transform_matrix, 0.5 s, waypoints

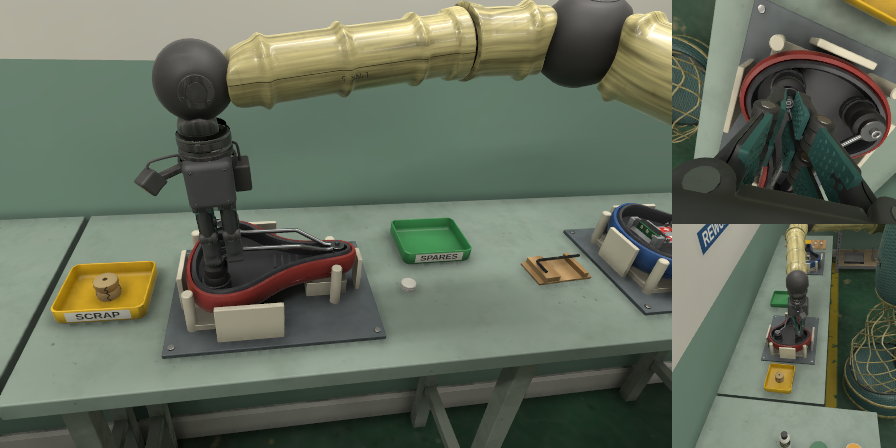R 608 364 123, -1 -5 -100, 100 -7 -1, 9. Camera 87 383 511, 78 -27 -56, -30 -95 5
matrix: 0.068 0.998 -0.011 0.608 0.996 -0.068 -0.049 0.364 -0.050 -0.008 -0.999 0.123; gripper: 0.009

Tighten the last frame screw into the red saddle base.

matrix: 0.879 0.472 -0.062 0.597 0.472 -0.882 -0.017 0.370 -0.063 -0.014 -0.998 0.122; gripper: 0.000
